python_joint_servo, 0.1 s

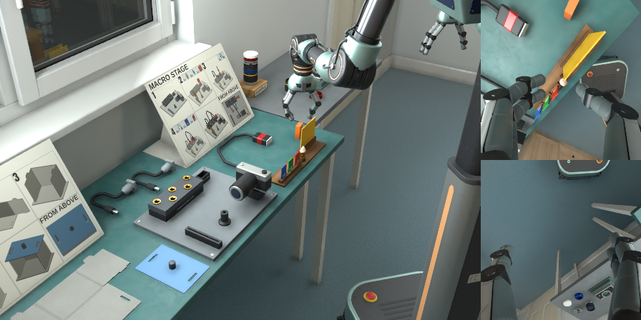R joints 13 -8 98 -8 -111 -91, 479 -195 1029, 0 0 -100, 0 100 0, 126, tips 0 -75 146, 12 74 147, -12 74 147. L joints -1 14 86 14 -86 77, 403 331 877, -2 0 -100, -21 -98 0, 41, tips 0 30 145, 12 -29 146, -12 -29 146. Torso joints 931. Base. Camera -1098 890 1744, 81 -19 -55, -23 -97 0
right.servo_j([0.232, -0.136, 1.709, -0.142, -1.940, -1.591])
right.gripper.move(0.126)
right.move_thumb(0.000, -0.075, 0.146)
right.move_index(0.012, 0.074, 0.147)
right.move_middle(-0.012, 0.074, 0.147)
left.servo_j([-0.021, 0.251, 1.502, 0.249, -1.498, 1.339])
left.gripper.move(0.041)
left.move_thumb(0.000, 0.030, 0.145)
left.move_index(0.012, -0.029, 0.146)
left.move_middle(-0.012, -0.029, 0.146)
torso.move(0.931)
base.move(0.000, 0.000, 0.000)

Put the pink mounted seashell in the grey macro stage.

right.servo_j([0.232, -0.136, 1.708, -0.142, -1.939, -1.591])
left.servo_j([-0.084, 0.239, 1.429, 0.234, -1.354, 1.288])
left.gripper.move(0.042)
